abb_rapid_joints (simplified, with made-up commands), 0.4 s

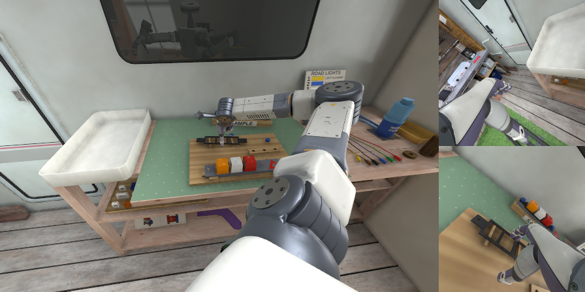R joints 42 100 -59 104 56 -61 79, 421 -633 81, -1 0 -100, 53 -85 0, 82, tips 15 -2 124, 24 95 125, 6 95 126, -10 40 66, -21 39 59. L joints 89 14 -68 86 53 -97 62, 625 2 258, 0 0 -100, -100 0 0, 96, tips 15 12 123, 21 -106 124, 4 -106 125, -13 -107 122, -28 -104 102. Torso joints 649. Base. Head -59 39. Camera 95 -74 552, 40 -67 -63, -86 -52 0
T_ROB_R: MoveAbsJ [42.4,100.3,-58.5,104.2,55.8,-61.1,78.5], v10, fine, tool0;
T_ROB_R: g_MoveTo 82.4;
T_ROB_R: Set_thumb [15.0,-2.0,124.5];
T_ROB_R: Set_index [24.0,95.4,125.3];
T_ROB_R: Set_middle [6.3,95.4,125.5];
T_ROB_R: Set_ring [-9.8,39.9,65.7];
T_ROB_R: Set_little [-21.4,39.0,59.2];
T_ROB_L: MoveAbsJ [89.3,14.3,-67.5,85.7,52.6,-96.8,61.8], v10, fine, tool0;
T_ROB_L: g_MoveTo 96.0;
T_ROB_L: Set_thumb [15.1,12.0,123.1];
T_ROB_L: Set_index [21.1,-105.7,124.2];
T_ROB_L: Set_middle [4.0,-106.2,125.3];
T_ROB_L: Set_ring [-12.5,-106.9,121.6];
T_ROB_L: Set_little [-28.1,-104.4,102.2];
Set_torso [648.9];
Set_base [0.0,0.0,0.0];
Set_head [-58.8,38.7];

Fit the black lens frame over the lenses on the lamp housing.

T_ROB_R: MoveAbsJ [41.8,94.6,-57.9,93.6,55.0,-58.9,75.0], v150, fine, tool0;
T_ROB_R: g_MoveTo 82.7;
T_ROB_R: Set_thumb [15.1,-2.7,124.2];
T_ROB_R: Set_index [23.9,94.8,125.3];
T_ROB_R: Set_middle [6.3,95.9,125.3];
T_ROB_R: Set_ring [-9.9,40.5,64.7];
T_ROB_R: Set_little [-21.3,38.8,59.5];
Set_base [0.0,0.1,0.0];
